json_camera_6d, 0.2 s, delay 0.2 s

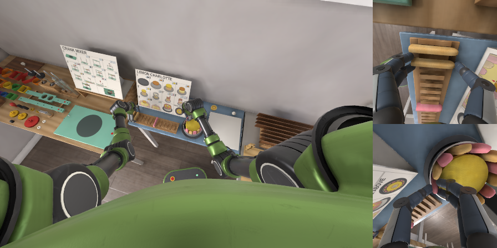R 12 -50 945, 2 47 88, 59 71 -39, 5, tips 0 -12 145, 12 11 146, -12 11 147. L -403 -67 1025, 0 42 91, 29 -87 41, 79, tips 0 48 145, 12 -49 146, -12 -47 146. Base. Camera 933, 0 -42 -91
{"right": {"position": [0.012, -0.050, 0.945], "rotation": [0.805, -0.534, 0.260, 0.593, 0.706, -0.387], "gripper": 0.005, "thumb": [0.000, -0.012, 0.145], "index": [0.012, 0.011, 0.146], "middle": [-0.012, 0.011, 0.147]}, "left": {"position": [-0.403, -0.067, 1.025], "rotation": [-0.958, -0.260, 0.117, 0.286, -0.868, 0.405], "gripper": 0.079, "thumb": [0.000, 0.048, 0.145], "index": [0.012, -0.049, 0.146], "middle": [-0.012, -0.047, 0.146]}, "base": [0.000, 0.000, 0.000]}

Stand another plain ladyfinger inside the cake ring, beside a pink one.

{"right": {"position": [0.012, -0.050, 0.945], "rotation": [0.805, -0.534, 0.260, 0.593, 0.706, -0.387], "gripper": 0.000, "thumb": [0.000, -0.011, 0.145], "index": [0.012, 0.010, 0.146], "middle": [-0.012, 0.010, 0.146]}, "left": {"position": [-0.401, -0.070, 1.018], "rotation": [-0.958, -0.258, 0.122, 0.285, -0.874, 0.392], "gripper": 0.075, "thumb": [0.000, 0.045, 0.146], "index": [0.012, -0.047, 0.146], "middle": [-0.012, -0.046, 0.146]}, "base": [0.000, 0.000, 0.000]}
